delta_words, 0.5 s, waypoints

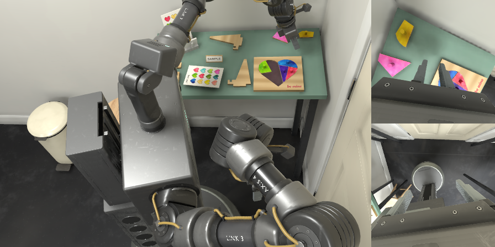R 41 894 428, 0 100 0, 15 0 -99, 110. L 281 1089 1092, 34 94 2, 7 -1 -100, 30. Base. Camera 1152, -12 82 56, 99 15 0

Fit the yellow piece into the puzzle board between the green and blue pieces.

R right 0 L right 55 away 87 tipaway 1 ccw 38 B500500500
